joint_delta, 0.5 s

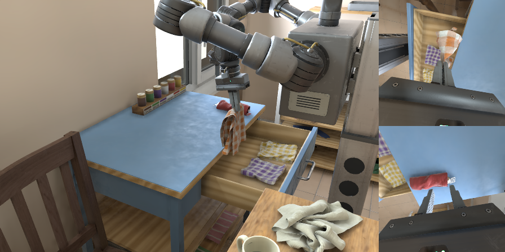R joints 114 26 -114 108 -72 16 79, 508 -203 920, 0 -1 -100, 100 1 0, 38. L joints 113 20 -100 142 -65 22 122, 297 134 933, -21 0 -98, 98 -2 -21, 3. Torso joints 651. Base. Camera -115 1179 1385, 46 -78 -43, -87 -50 -1

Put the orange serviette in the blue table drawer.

R501500500501500500500500 L502512337521584386460497 B500500500
